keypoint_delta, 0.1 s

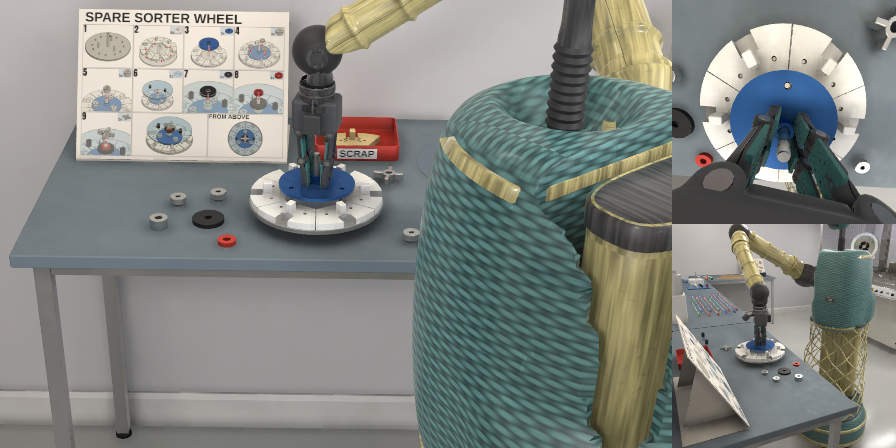R -19 875 1819, 1 100 0, 98 -1 -20, 20. Base. Camera 958, 1 47 88, 100 -2 0

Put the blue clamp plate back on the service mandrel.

R501511500520500497481501505 B500500500
